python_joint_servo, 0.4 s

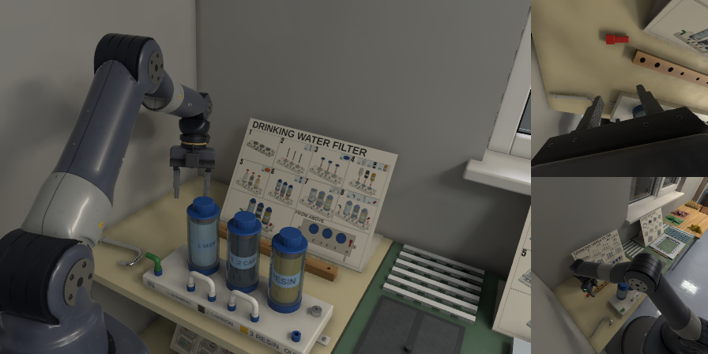R joints -16 56 58 -2 81 -18, 563 141 122, -24 -11 -97, 57 -82 -5, 62. Torso joints 465. Base. Camera -217 -490 686, 79 42 -45, 50 -87 6
arm.servo_j([-0.287, 0.971, 1.015, -0.038, 1.416, -0.321])
arm.gripper.move(0.062)
torso.move(0.465)
base.move(0.000, 0.000, 0.000)

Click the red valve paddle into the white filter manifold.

arm.servo_j([-0.263, 1.306, 0.520, 0.040, 1.650, -0.062])
